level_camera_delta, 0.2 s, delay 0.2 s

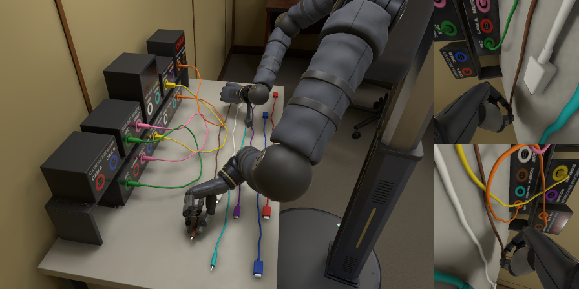R 56 635 1112, 11 57 81, -98 -8 18, 0, tips 13 35 125, 16 58 126, 6 44 68, -10 41 60, -22 40 54. L -59 648 490, -20 57 -80, 98 8 -19, 1, tips 14 -35 124, 16 -57 126, 7 -44 67, -10 -41 60, -21 -41 54. Base. Camera 673, 0 61 79, 100 0 0

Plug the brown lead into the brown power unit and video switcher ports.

R500500500500500500499t501507498i501493498m500500500r500500500l500500500 L501488503500500500499t501494498i501506498m500500501r500500500l500500501 B500500500
